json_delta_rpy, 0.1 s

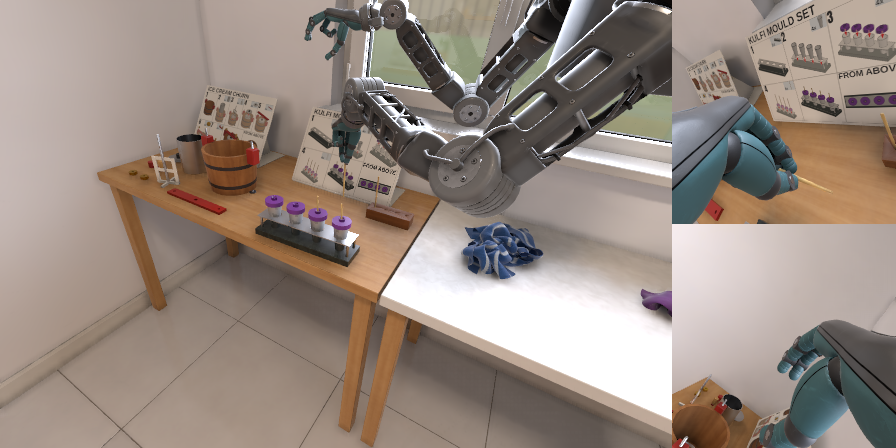R 631 -262 497, 59 -2 -80, 80 -4 59, 60, tips 15 9 124, 24 84 126, 7 84 125, -10 40 66. L 493 -98 237, 5 -2 -100, -51 86 -5, 0, tips 15 -38 125, 21 -50 123, 6 -49 124, -10 -41 59. Base. Camera 320 739 562, 18 -82 -54, -97 -26 6

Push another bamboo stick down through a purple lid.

{"left": {"position": {"x": 10.0, "y": 9.3, "z": 7.2}, "rotation": {"roll": 0.5, "pitch": 0.2, "yaw": 1.0}, "thumb": {"thumb_x": 0.5, "thumb_y": -1.0, "thumb_z": -0.6}}}
